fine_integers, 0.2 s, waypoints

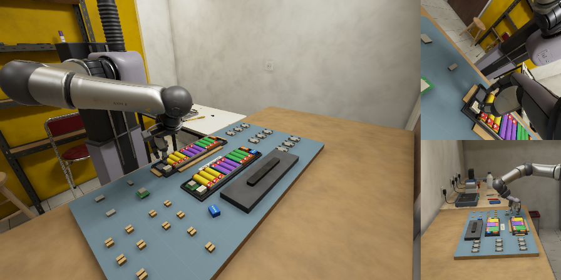R 393 -223 67, 0 0 -100, -95 32 0, 14, tips 12 21 105, 13 58 106, 5 36 62, -8 34 55. Base. Camera 745 -580 350, -42 80 -44, 89 45 -4
39341,-22287,6734,-18307,25475,1,1385,1202,2076,10473,1288,5792,10571,511,3650,6223,-805,3397,5491,0,0,0

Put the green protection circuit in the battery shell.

40471,-27839,7336,-18211,25568,24,1422,1168,2039,10500,1278,5813,10569,572,3631,6151,-820,3425,5467,-17,-29,-7
